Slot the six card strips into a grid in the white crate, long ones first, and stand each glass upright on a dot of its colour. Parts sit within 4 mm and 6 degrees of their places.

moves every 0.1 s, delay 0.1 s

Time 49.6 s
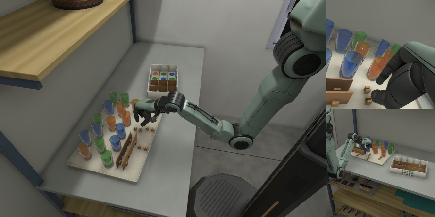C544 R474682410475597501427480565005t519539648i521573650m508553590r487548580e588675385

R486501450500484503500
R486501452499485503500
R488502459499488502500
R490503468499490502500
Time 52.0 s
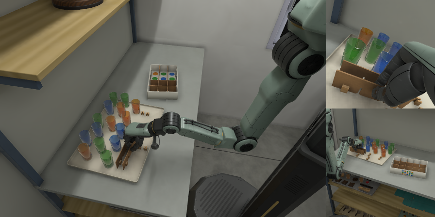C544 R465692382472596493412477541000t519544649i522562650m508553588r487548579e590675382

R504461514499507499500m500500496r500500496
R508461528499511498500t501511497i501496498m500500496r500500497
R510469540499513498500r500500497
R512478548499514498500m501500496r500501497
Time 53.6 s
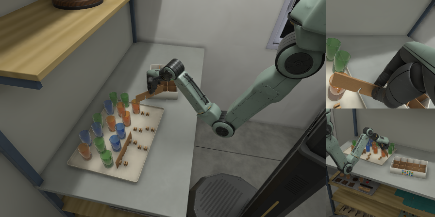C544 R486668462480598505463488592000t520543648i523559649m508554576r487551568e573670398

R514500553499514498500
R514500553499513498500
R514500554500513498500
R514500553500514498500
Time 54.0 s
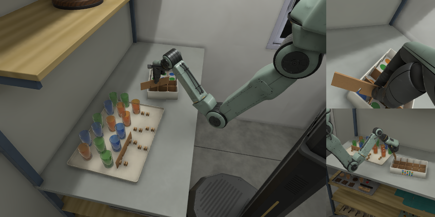C544 R493668486484598506482491598000t520543648i523559649m508554576r487551568e568666409

R513499553500514498500
R513500554500514499500
R514501553500514499500t502512497i500497499r500501500
R514502552500513498500
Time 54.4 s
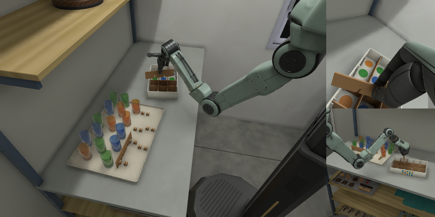C544 R499669509488599508503493600000t520543648i523560649m508554576r487551568e563660421

R511507544500511498500
R507511532500509499500
R504508517501506500500
R501503504501502500500
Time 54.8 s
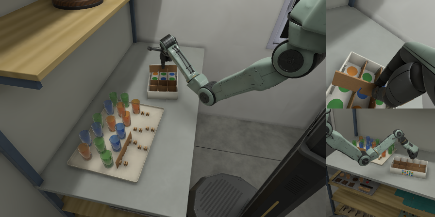C544 R504672527491599508518494598000t520544649i523561650m508554576r487552568e560652432

hold
Rt503512496i501496498
hold
R499503502500501498500
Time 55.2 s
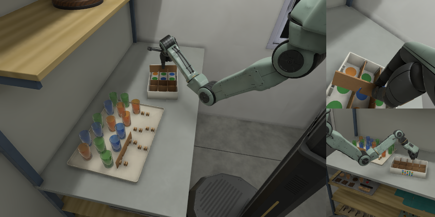C544 R504672527491599509519493598000t520544648i523561650m508554576r487552568e560652432

R499505503500503497500
R499506502500502497500
R499507501
R500508500
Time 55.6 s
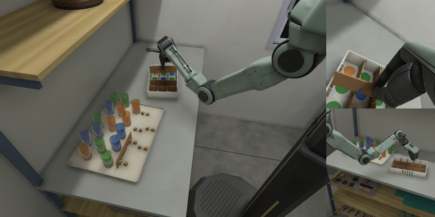C544 R504675528495600509521493597000t520544648i523561650m508554576r487552568e558651433

R501509499
R500508500
R499506500501500501500
R499506500501500502500
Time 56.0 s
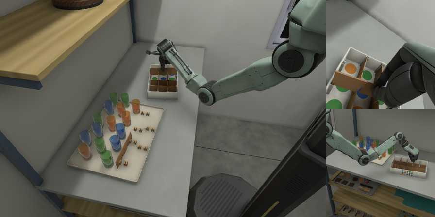C544 R504678528495599509521492597000t520544648i523561650m508554576r487552568e559652432

R501508500500500503500
R502511500500500504500
R502515500500500503500
R502518499
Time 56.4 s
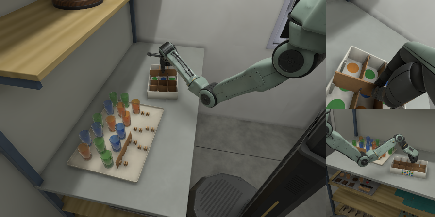C544 R504682528490599510522493597000t520544648i523561650m508554576r487552568e561654430

R501520500
R500520500
R500518500
R500514500
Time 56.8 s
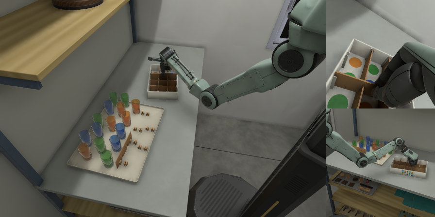C544 R504689528490599509522493597000t520544648i523561650m508554576r487552568e563655429

R500510500
R500507500
hold
hold
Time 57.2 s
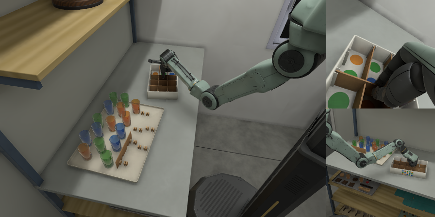C544 R504692528490599510522493597000t520544648i523561650m508554576r487552568e563656429

R500503500t502506498i500498499
R500501500t500501500i500500501
Rt500499500i500501500
Ri500501500
Rt500499500i500501500
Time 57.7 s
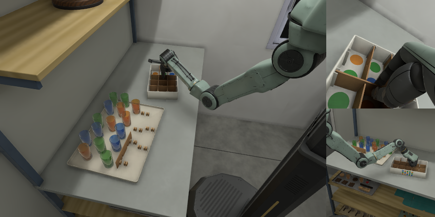C544 R504692528490599509522493597000t520543649i523562650m508554576r487552568e563656429

hold
Rt500495500i499504501
Rt500491500i498510501m500499506r500498505
R500497499t500492500i498510500m500498509r500499506
R499485497500499501500t500497500m500499506r500499506
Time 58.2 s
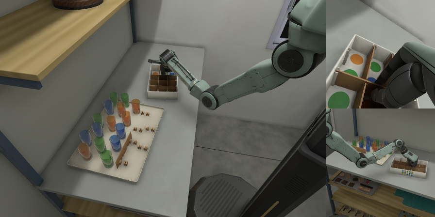C544 R504692528490599509522493597002t520539649i522566651m508553577r487551568e563656429

R497474491501497501500t500501500m500500503r500499506
R493475474503492502500t500503500i500501500m500500503r500499506
R488482457504488503500t500503500r500498505
R485488449504487503500t500503500m500500503r500499503
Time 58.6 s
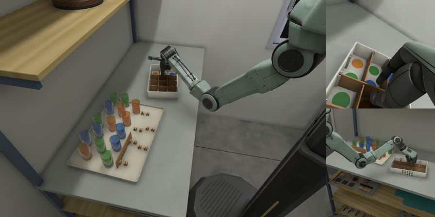C544 R503684523487599511516491598008t520536649i521573650m508552584r487549577e564658425

R484493447504487503500t500503500m500500503
R484497447504486504500t500502500
R484499447504486504500m500500502
R484499447504486504500
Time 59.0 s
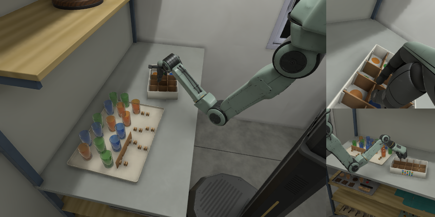C544 R495679500480597515496484599004t520539649i521573650m508552588r487548580e571667410

R484500447503486503500
R484500448503486503500
R484501447504486504500
R484501447504486504500
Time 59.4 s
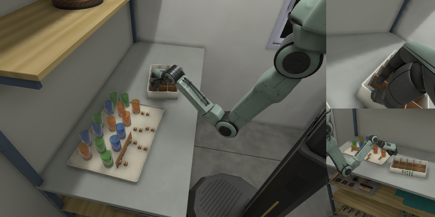C544 R488679476472595516477477595004t520540649i521573650m508552589r487548580e580672398

R485501447503486504500
R484501448503486504500
R484502448504486504500
R484501447504486504500
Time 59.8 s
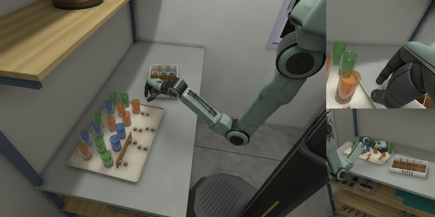C544 R481679453464592515460469586004t520540649i521573650m508552589r487548580e588675389

R484501447503486504500
R484501448503486504500
R484501448504486504500
R484501448504486504500
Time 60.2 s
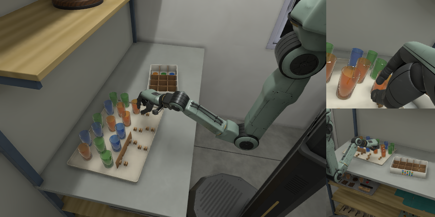C544 R473679430456589513445461574004t520540649i521573650m508552589r487548580e595676385

R484502448503486504500
R484501448503486504500
R483501448504486504500
R483503448504486504500
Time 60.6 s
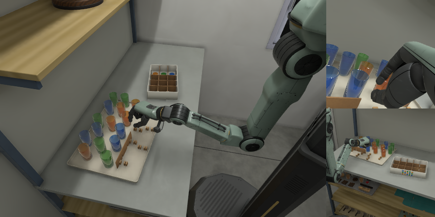C544 R466679406449585509434454559004t520540649i521573650m508552589r487548580e599676383

R484504449503486504500
R487508458503488504500
R491512470502491503500
R495509485501494501500
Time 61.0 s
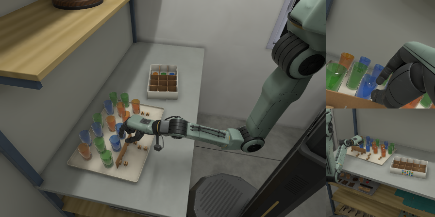C544 R459681385443582504427446542004t520540649i521573650m508552589r487548580e598676382

R498503495
hold
hold
R500509500499500500500
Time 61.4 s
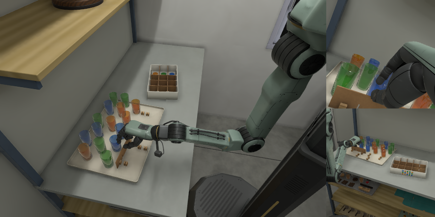C544 R458683381442581502425445537004t520540649i521573650m508552589r487548580e598676382

R500517499
R500519499
R500516500500499501500t500501500i500497500
R500512500t500504500i501494500
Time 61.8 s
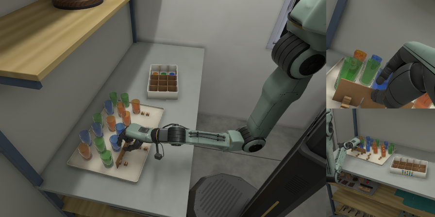C544 R458689380442581501425446538004t520540649i521573650m508552589r487548580e599676382

R500507500
R499504500t500504500i501494500
R498502501t500504500i501494500
R498500501t499502500
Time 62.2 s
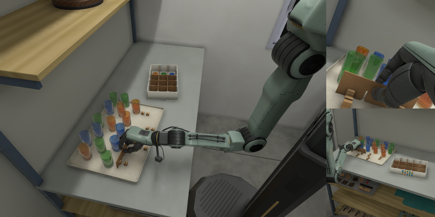C544 R457692380441581501425445537000t520543649i522567651m508552589r487548580e600676382

Rt500503499i501495498r500500499
Rt500507497i501491496m500500497r500500497
Rt501511496i501490495m500500496r500500496
Ri501492497
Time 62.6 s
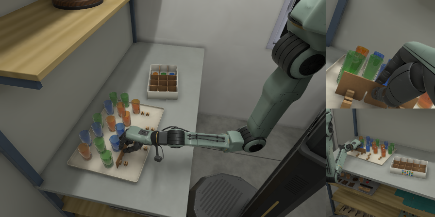C544 R457692381441581501425445537000t520543649i523564650m508552589r487548579e599676382

Rt501509497m500500496r500500496
R499496501499501496500m500500496
R498491501497501488500m500500496r500500497
R497486500495500484500t501509497m500500496r500501497
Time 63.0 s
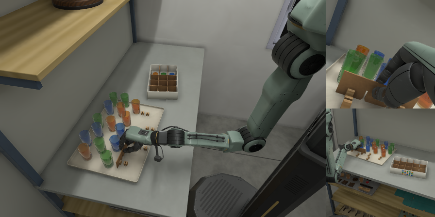C544 R457692381444583501424448538000t520544648i522564650m508552583r487548574e598676382

R499484499495499482500
R499482500495499481500t501509498m500500496r500501497
R498479501495500481500
R498475503496502486500m500501497r500501497
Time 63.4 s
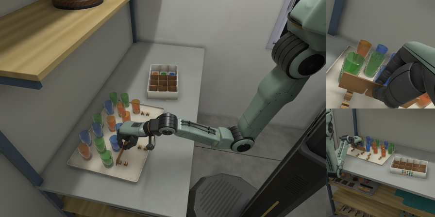C544 R457686381467594494413472541000t520545648i522563650m508552579r487549571e584674381

R500471509498505493500
R504471521500508497500t501509497i501492497m500502499r500501498
R508474536500511498500
R511481547500512499500
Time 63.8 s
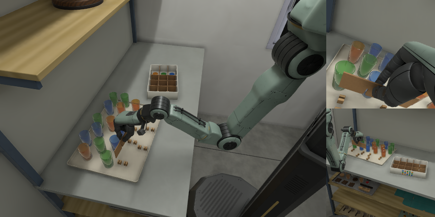C544 R458674385479597492413485548000t520546648i522563650m508553576r487550568e571671382

R511489552500512499500
R512495553500512499500
R513498552500512499500
R515500552500512498500
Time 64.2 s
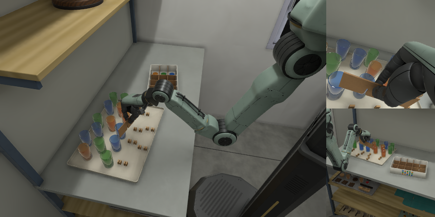C544 R463669407479598495423487563000t520546648i522563650m508554576r487551567e569670387

R515500553500512499500
R514501553501513499500
R514501552501513499500
R514500552500512499500
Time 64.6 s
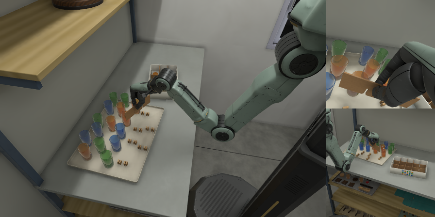C544 R470669431480598498436489576000t520546648i522563650m508554576r487551567e569670393

R514499552500512499500
R514500553501513499500
R514501552501513498500
R514499552500512499500
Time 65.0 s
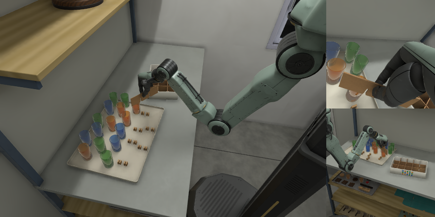C544 R477669455481598501452490587000t520546648i522563650m508554576r487551567e568668400

R514499552500512499500
R514500552501512499500
R514500552501512499500
R514500552500512499500
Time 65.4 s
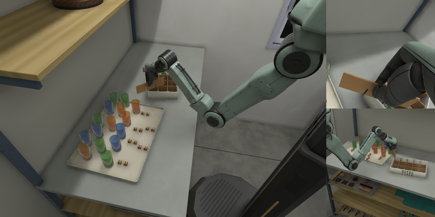C544 R483669478484599503469492595000t520546648i522563650m508554576r487551567e565665409

R514499552500513499500
R514499552501513499500
R513500552501512499500
R513500552501512499500t502510497i501493498r500501500
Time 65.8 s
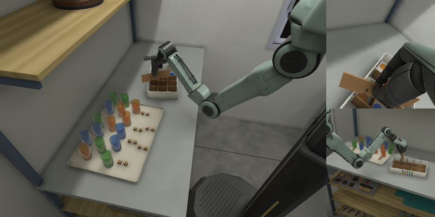C544 R490669502486599505487493599000t520546648i522563650m508554576r487551567e561659420

R514500552501512499500
R513500552500512499500
R513501552500512499500
R512505546501511499500
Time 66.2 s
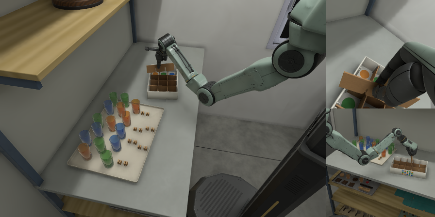C544 R497669526489599507506494600000t520546648i522563650m508554576r487552567e558650433

R509510536501509499500
R505509522501506500500
R501504508502503500500
hold
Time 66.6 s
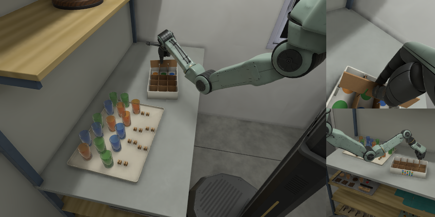C544 R501672542491599507519494598000t520546648i522563650m508554576r487552567e556642442

hold
hold
hold
R500503500504500500500
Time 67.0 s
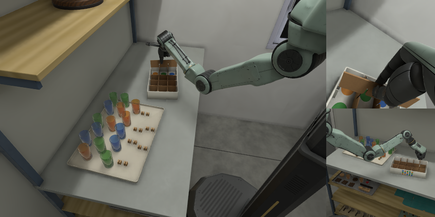C544 R501672542491599509520493598000t520546648i522563650m508554576r487552567e556642442

R500506500508500501500
R500509499
R500509499502500500500
R500509500
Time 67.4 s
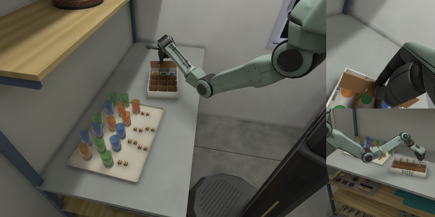C544 R501675542490598516520486597000t520546648i522563650m508554576r487552567e557646439

R500509500
R499507500
R499506500500500501500
R500506500500500502500
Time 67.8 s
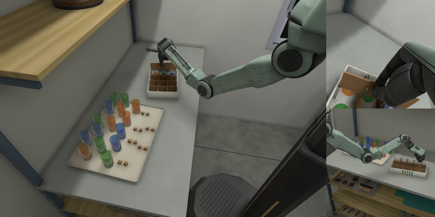C544 R501678542491598517520485597000t520546648i522563650m508554576r487552567e558647438

R502508500500500503500
R502511500500500503500
R502515500500500503500
R502518500
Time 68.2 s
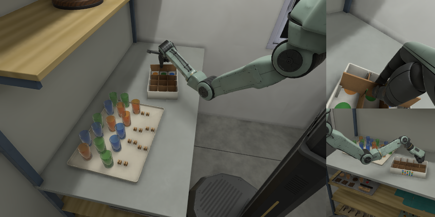C544 R501682543487598517520486597000t520546648i522563650m508554576r487552567e559648437

R501519500
R500519500
R500519499
R500515500
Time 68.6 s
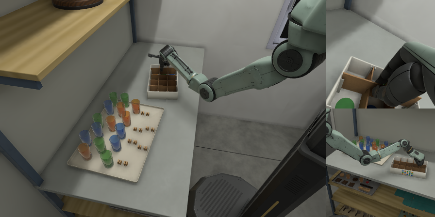C544 R501689543485598517520486597000t520546648i522563650m508554576r487552567e561650436

R500511500
R500507500
hold
hold
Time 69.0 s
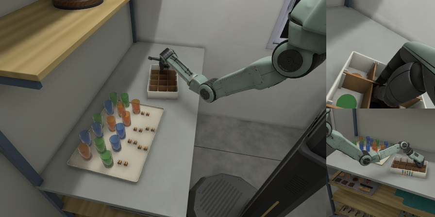C544 R501692543485597517521486597000t520547648i522563650m508554576r487552567e561650436

R500503500t501504499i500496499
R500501500t501500500i500499500
Rt500499500i500501500
Rt500499500
Rt500499500i500501500
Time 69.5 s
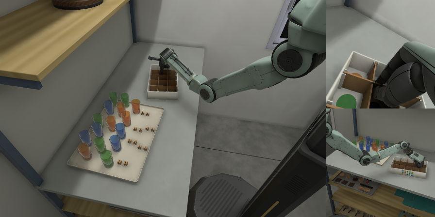C544 R501692543485598517521486597000t520545648i522564650m508554576r487552567e561650436

Rt500499500i500501500
Rt500495500i499506500m500500501r500500501
Rt500494500i499508499m500501504r500498506
R500498500t500499500i500503500m500498508r500497508
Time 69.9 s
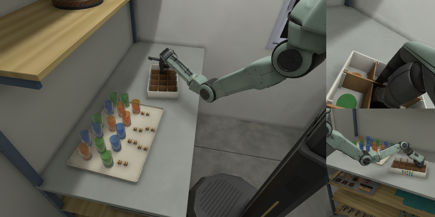C544 R501693543486598517520487597000t520542648i522567650m508554577r487552568e561650436

R499487499500499500500t500497500i500503500m500496507r500497508
R498475496500497499500t500495500i499505500m500498507r500499506
R493471483500493498500t500491500i499509500m500500506r500500504
R487474468499489497500t500489500i498511500r500500503
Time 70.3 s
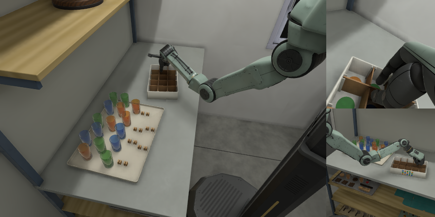C544 R501685541486598516517486598006t519537648i521573650m508552586r487548577e561650436

R483481458499487497500t500488500i498511500
R480487454499486497500t500488500i499511500
R480493454498486497500t500488500i499511500
R480496453498486497500i500509500
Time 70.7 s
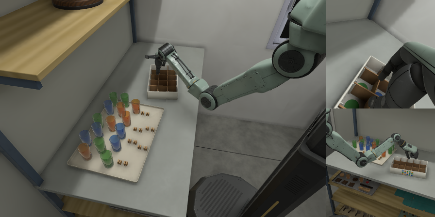C544 R493677522487598513496487599027t519524648i520587650m508552589r487548579e561655428

R480497452498486497500t500496500
R480498453498486497500m500500501
R480499452498485497500
R480499452498485497500
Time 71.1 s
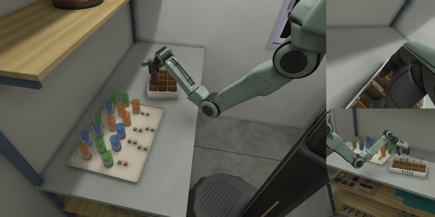C544 R484676501490599509475489596037t519518648i520594650m508552589r487548580e561660419

R480500453498486497500
R480500453498486497500
R479501452498486496500
R479501453498486497500
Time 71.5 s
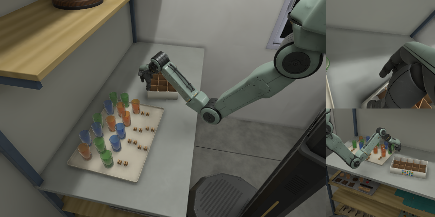C544 R475676480493600505454492588037t519518648i520594650m508552590r487548580e561662411

R480500453498486497500
R481500454498487497500
R483501461499489498500
R487503470499491498500
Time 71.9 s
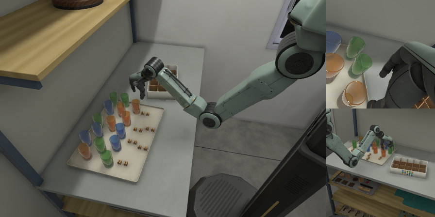C544 R467676459497600502437496577037t519518648i520594650m508552590r487548580e558663405

R493502483499494499500
R498500495499498500500
hold
hold
